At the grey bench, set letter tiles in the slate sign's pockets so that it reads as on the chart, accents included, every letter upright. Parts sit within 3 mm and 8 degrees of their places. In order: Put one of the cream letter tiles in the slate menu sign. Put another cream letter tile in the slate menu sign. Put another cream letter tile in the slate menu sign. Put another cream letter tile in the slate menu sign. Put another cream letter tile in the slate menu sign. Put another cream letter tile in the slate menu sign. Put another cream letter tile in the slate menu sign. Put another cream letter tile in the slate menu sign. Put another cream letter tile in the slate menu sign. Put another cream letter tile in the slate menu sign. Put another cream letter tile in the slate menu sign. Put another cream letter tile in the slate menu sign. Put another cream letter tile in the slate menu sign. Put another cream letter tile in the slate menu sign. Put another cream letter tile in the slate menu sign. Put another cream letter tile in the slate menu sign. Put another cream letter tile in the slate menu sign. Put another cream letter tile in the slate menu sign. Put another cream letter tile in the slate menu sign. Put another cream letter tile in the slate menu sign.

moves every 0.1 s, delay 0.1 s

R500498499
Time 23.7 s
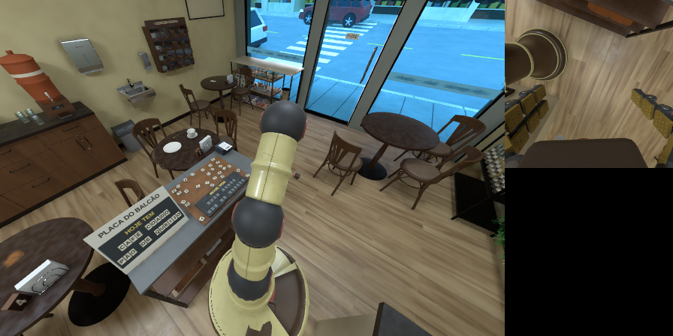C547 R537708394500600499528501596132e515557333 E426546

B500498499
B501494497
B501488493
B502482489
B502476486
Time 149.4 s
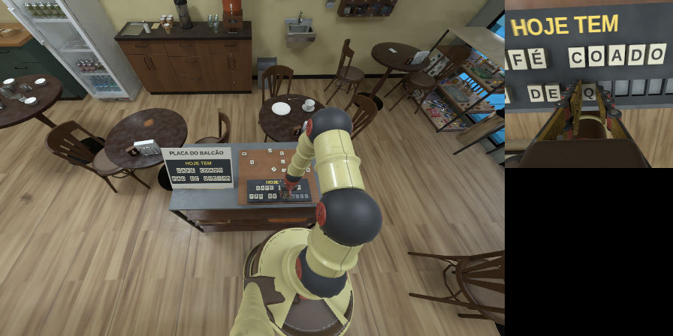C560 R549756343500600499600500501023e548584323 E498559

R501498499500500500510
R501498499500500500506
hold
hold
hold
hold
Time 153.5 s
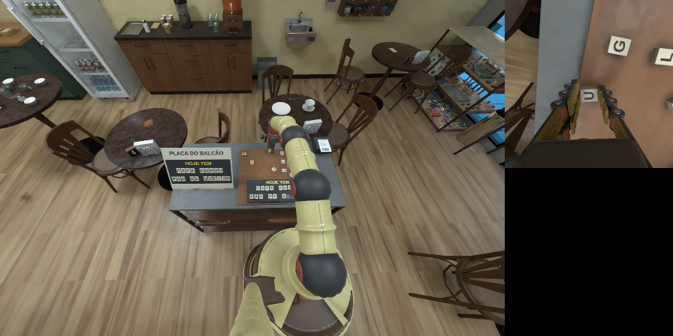C561 R535759436500600500526500404030e538628350 E498559

hold
R501497499500500501496
R501487499
R502477497
R504476488500501500500
R507484476499502500500
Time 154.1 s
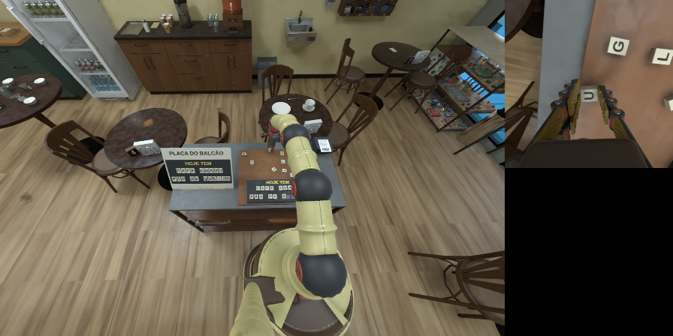C561 R535755436499600500526500404029e539624348 E498559

R510490463499503500500
R513491453500504500500
R515493445500504500500
R516493442499504500500
R517495441498505500500
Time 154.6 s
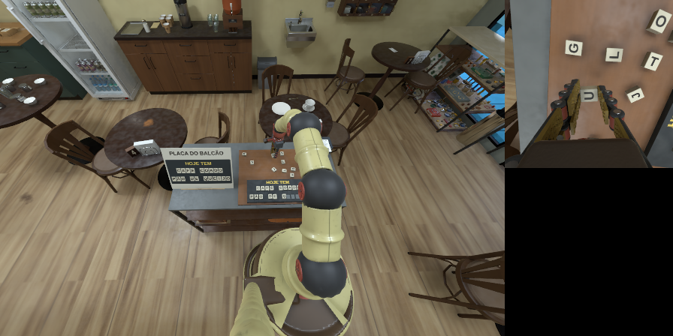C561 R540749416500600501521501402029e541604341 E498559

R517496441498505500500
R516497441499504499500
R516497441499504499500
R516498440499505500500
R517499440499505500500
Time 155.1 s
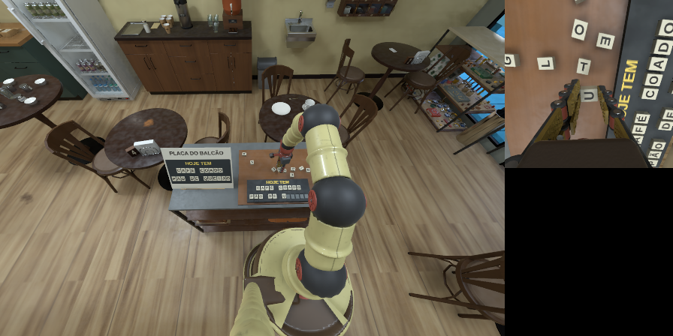C560 R547748385500600500513500401029e545588331 E498559

R517500441499505500500
R516501442499504500500
R515502445499504500500
R513503450499504500500
R510505462
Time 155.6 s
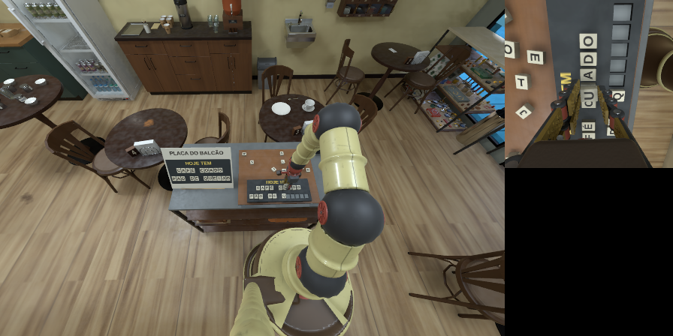C560 R555749355500600500504500400029e551580322 E498559

R507506475499502499500
R504503487
hold
R500499499
hold
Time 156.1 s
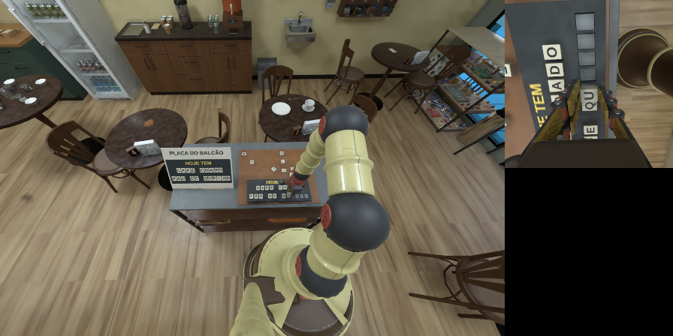C560 R558751344500600499501499400029e554580320 E498559

hold
hold
R500502499
R500507500
R500510500
R500510500
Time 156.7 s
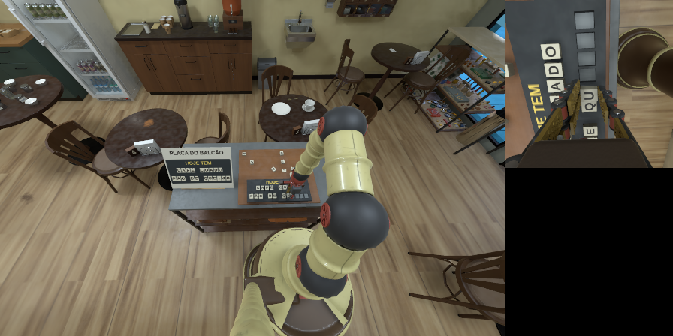C560 R558753344500600499501499400029e554582321 E498559

R500506498
hold
hold
hold
R500498499500500500510
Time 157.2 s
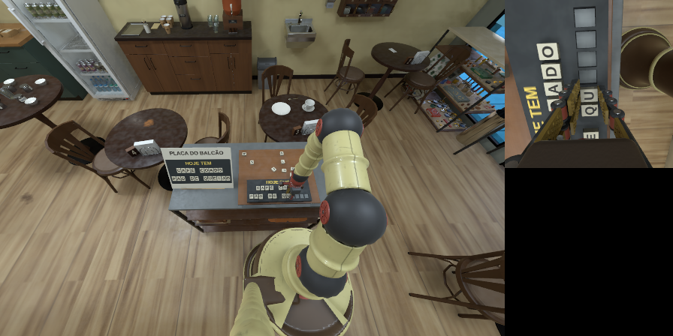C560 R558756344500600499501499400029e554584322 E498559

R500498499500500500506
hold
hold
hold
hold
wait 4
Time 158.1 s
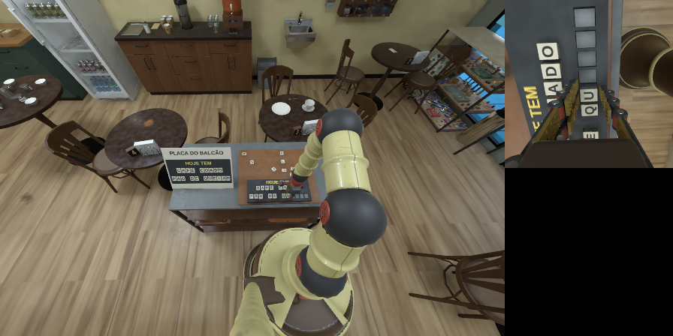C560 R557756344501600499501499400035e554584322 E498559

R501494499
R501485499
R502480504
R503483512500501501500
R505488526500502501500
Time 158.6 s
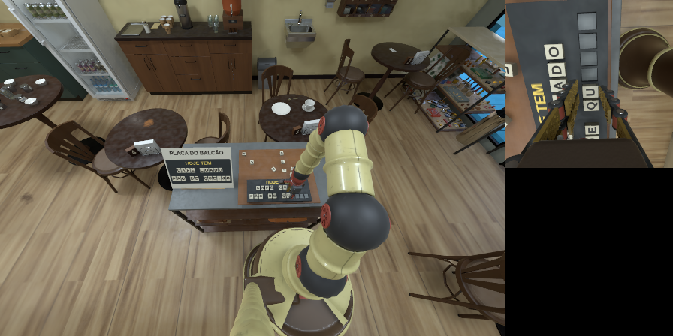C560 R558750345500600499501499400035e554580320 E498559

R508492539499503500500
R510495547499504500500
R510497551500505500500
R510499550501505500500
R510501546501505500500
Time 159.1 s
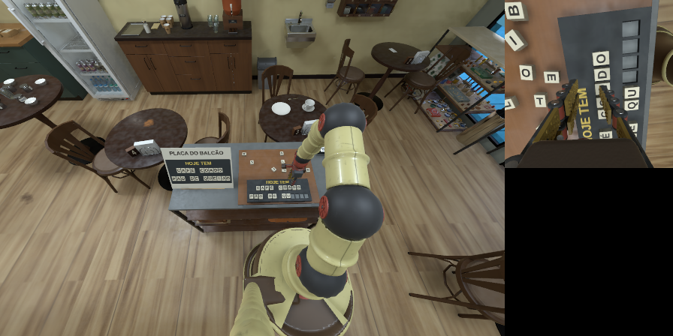C560 R563748368500600498494498400036e556582324 E498559

R508505538
R506508528501502500500
R504507515501502500500
R502503505
hold
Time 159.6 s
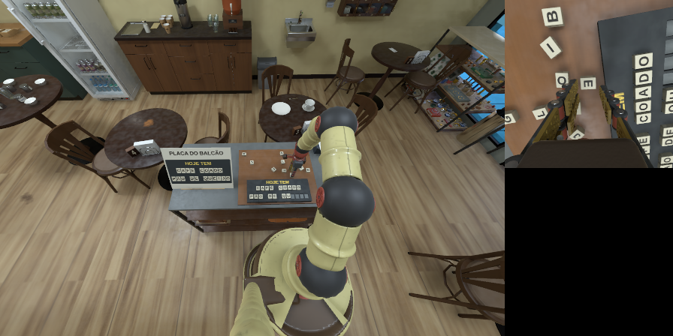C561 R566752383499600498489498401036e557591331 E498559

hold
hold
hold
R499499500
hold
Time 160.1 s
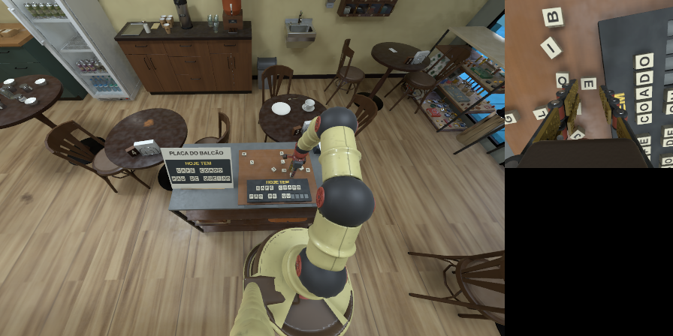C560 R566752383500600499489499401036e558591332 E498559

R499498499
hold
hold
hold
R500506499
R500514499500500499500
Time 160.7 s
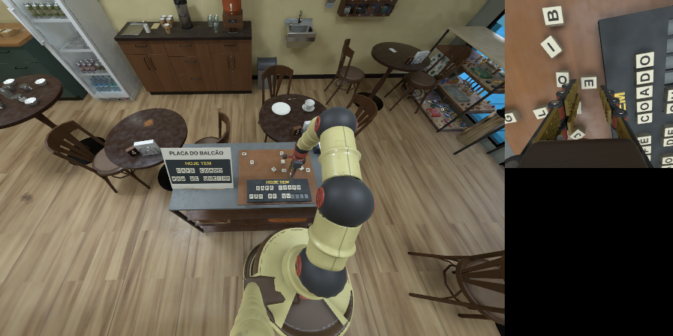C560 R566752384500600499489499401036e557591332 E498559

R500517499
R500513500500500500491
R500506499
hold
R500498498
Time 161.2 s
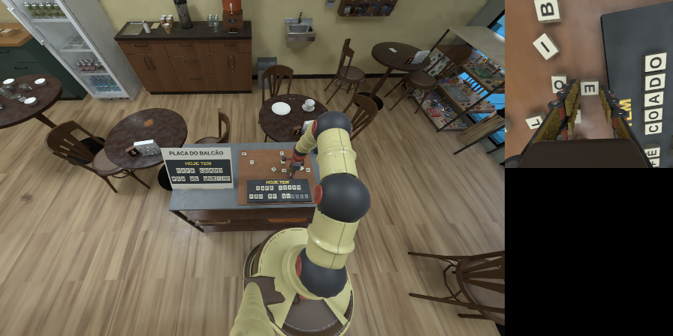C561 R566759383500600499489499401032e557597334 E498559

hold
hold
R500497500500500500496
R500487499
R500477498500499500500
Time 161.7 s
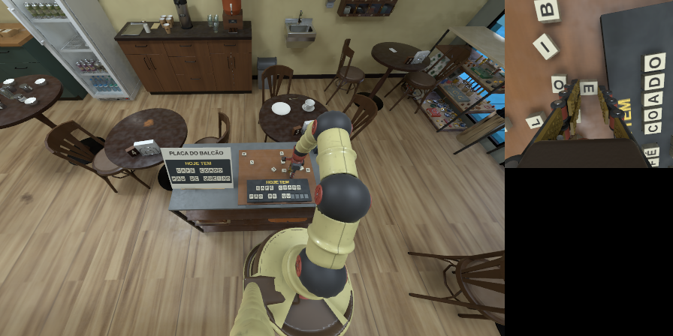C560 R566758383500600499489499401029e557597334 E498559

R500478495500491500500
R500485490500481500500
R500491485500469500500
R500493483500460500500
R500494479500453500500
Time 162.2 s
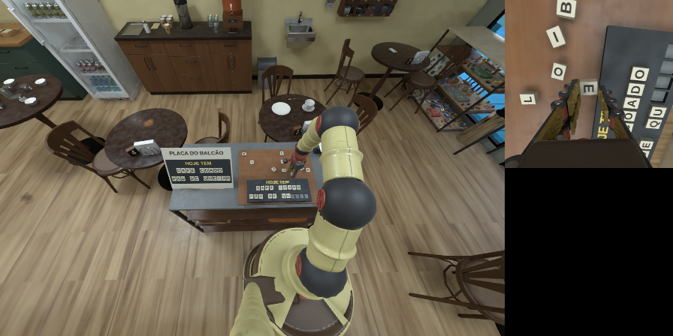C560 R566750379500600499523499403029e557589330 E498559

R500494477499449500500
R500495476499448500500
R500496477500448500500
R500496477500448500500
R500497477499448500500
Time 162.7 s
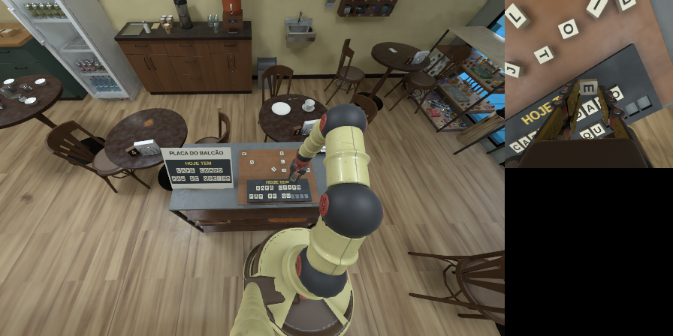C560 R565748368500600500592500461029e557584325 E498559

R500498477499448500500
R500498478500448500500
R500499477500448500500
R500499476500448500500
R500500476500448500500
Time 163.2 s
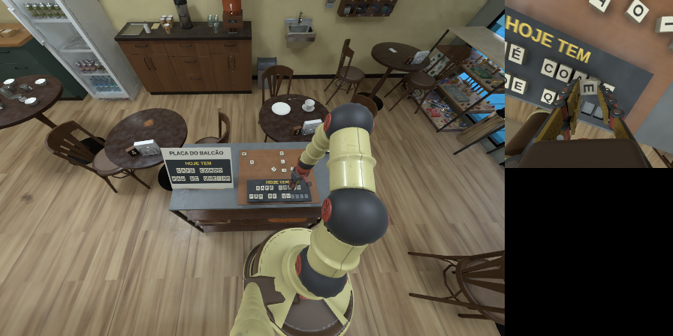C560 R565748356500600500585500553029e558580322 E498559

R500501477500448500500
R500502479499451500500
R500502481500457500500
R500504485500467500500
R500505489500478500500
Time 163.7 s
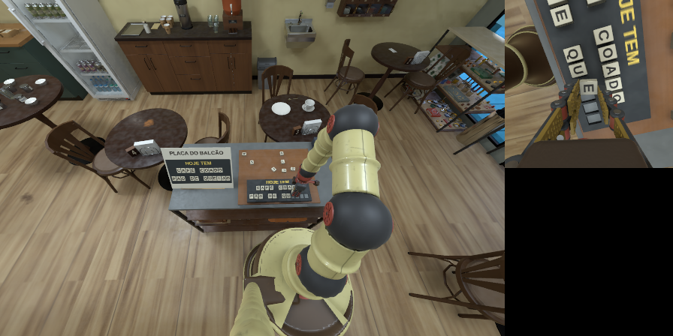C560 R565750346500600500514500599029e559579319 E498559

R500503494500488500500
hold
hold
hold
R500500499500500502500
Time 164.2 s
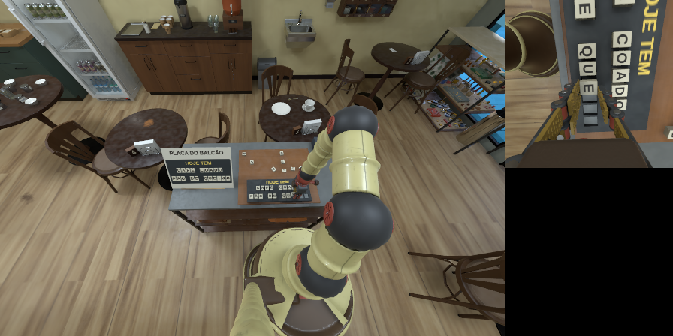C560 R565751344500600500499500600029e559580319 E498559

R501502500500499504500
R502504500
R501505499
R500508499
R499508499
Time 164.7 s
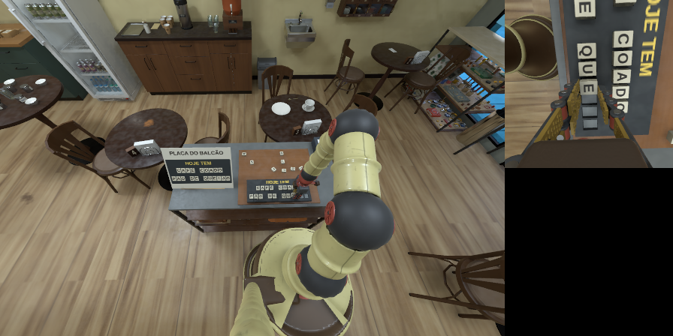C560 R565754344496600500498500600029e561583319 E498559

R499505498
R500502499
hold
hold
R500498499500500500510
R500498499500500500506
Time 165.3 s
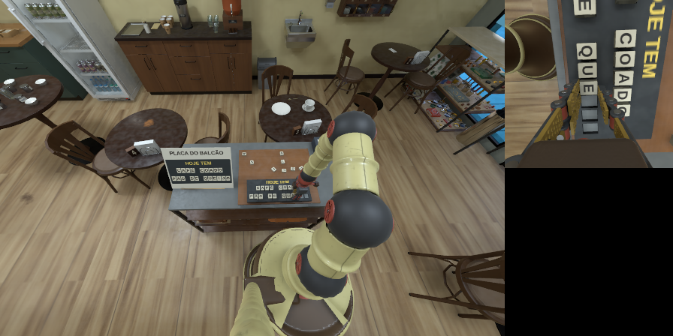C560 R565756344496600499498500600029e562585320 E498559

hold
hold
hold
hold
R500497499
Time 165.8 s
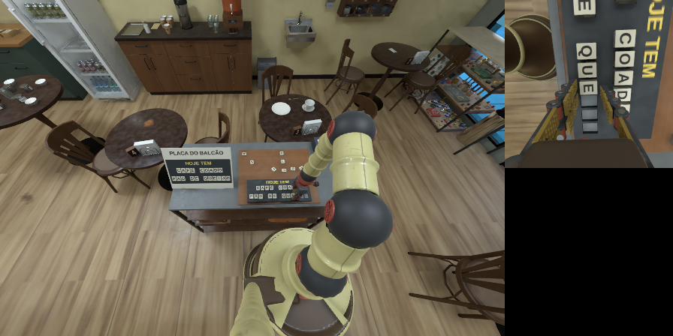C560 R565756344496600499498501600037e562585320 E498559

R500490499
R501482500500501500500
R504481508500506500500
R507486519500513500500
R513491532499520500500
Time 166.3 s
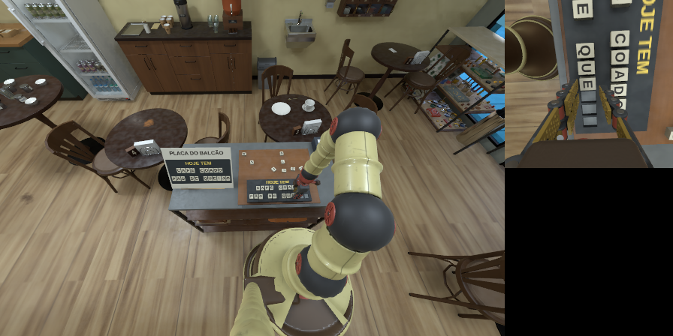C560 R566750345496600500502500600036e562580318 E498559

R517494543499527499500
R520496550499531499500
R521497552500533499500
R522498553500534499500
R521499552500534498500
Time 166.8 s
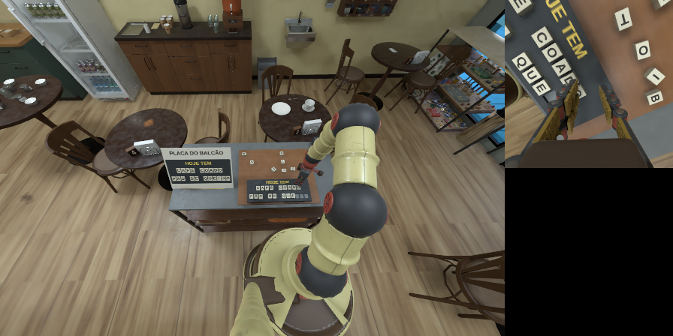C560 R575748368497600499549502587036e565584325 E498559

R519501549500532498500
R517503544501529499500
R513506533501522499500
R509507521501514499500
R503504510501507499500
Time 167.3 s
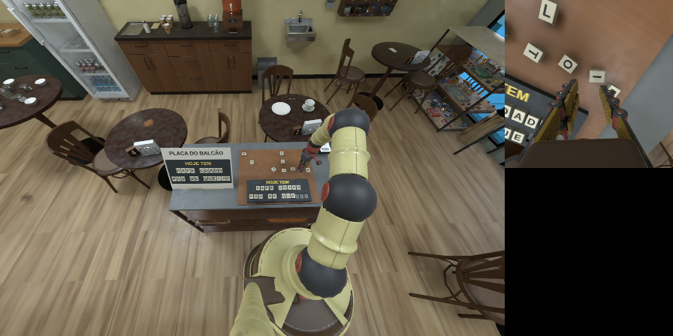C561 R585750392499600499587501549036e568595333 E499559

R500500502
R499498499
hold
hold
hold
